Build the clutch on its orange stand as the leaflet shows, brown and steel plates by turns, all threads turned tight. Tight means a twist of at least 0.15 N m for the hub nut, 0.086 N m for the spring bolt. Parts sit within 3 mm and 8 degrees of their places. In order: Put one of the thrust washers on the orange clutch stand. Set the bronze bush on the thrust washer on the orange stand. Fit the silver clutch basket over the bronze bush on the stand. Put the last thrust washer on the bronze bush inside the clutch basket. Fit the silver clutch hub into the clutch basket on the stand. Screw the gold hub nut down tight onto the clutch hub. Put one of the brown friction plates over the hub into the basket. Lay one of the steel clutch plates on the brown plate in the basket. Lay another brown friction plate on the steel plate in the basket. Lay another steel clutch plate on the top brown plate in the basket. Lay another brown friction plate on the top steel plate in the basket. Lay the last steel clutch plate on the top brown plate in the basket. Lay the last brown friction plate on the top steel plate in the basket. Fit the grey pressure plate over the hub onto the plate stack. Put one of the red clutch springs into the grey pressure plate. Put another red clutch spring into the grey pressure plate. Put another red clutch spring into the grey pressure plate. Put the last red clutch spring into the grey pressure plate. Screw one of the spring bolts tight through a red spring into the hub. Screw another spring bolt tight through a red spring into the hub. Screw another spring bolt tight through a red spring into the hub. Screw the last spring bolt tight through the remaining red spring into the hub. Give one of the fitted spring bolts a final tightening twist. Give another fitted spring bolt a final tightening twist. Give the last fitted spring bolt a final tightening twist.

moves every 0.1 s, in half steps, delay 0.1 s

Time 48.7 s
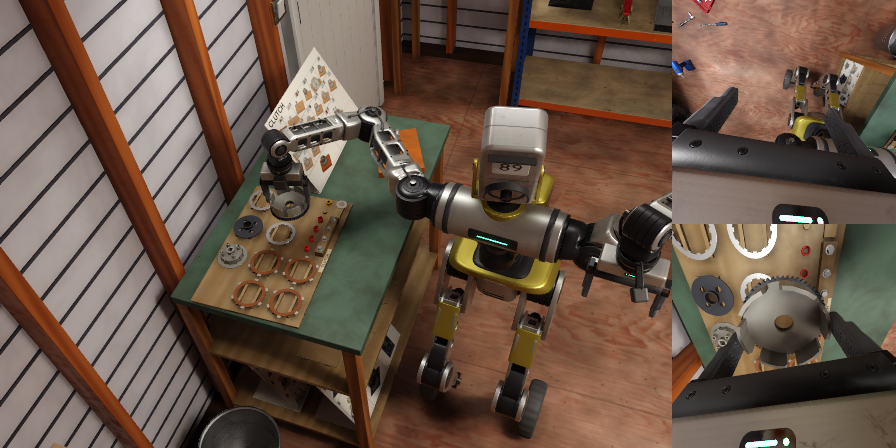C548 R434834579500600500598500481105e501796610 L601766422500600500413500550110e653738459

B500500419
B500500419
B500500420
B500500422
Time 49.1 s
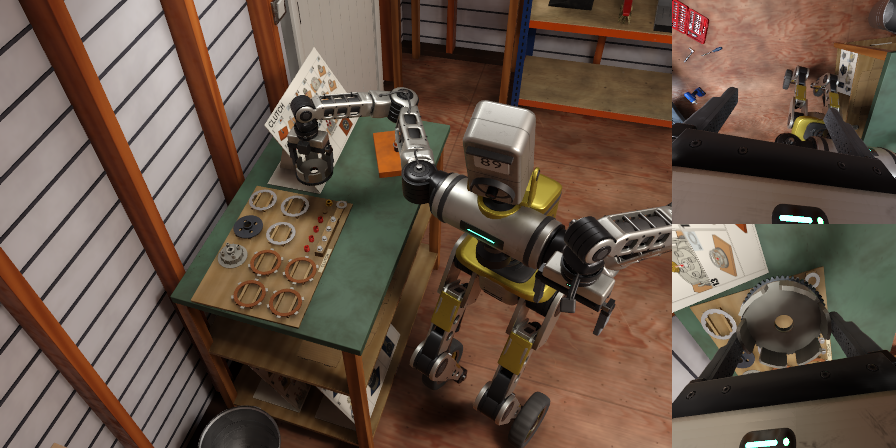C548 R453834612500600500590500457105e526796625 L575766419500600500428500570110e635738442

B500500425
B500500428
B500500432
B500500437
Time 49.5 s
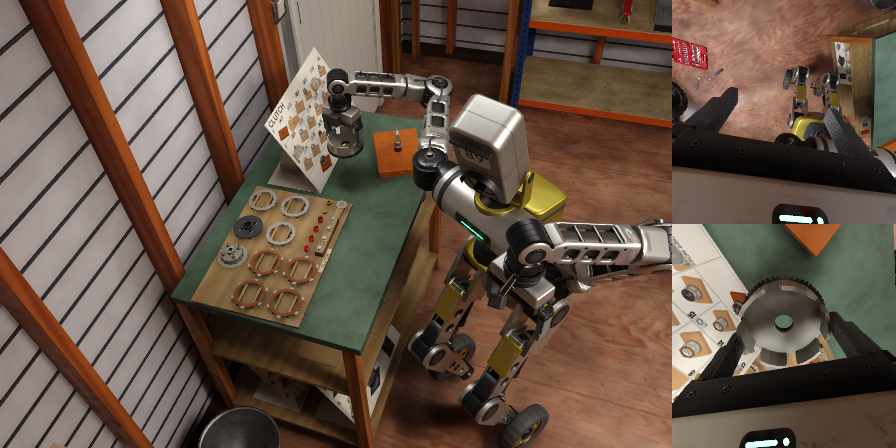C548 R478834637500600500578500438105e551796633 L552766421500600500446500584110e616738430

B500500444
B500500450
B500500457
B500500464
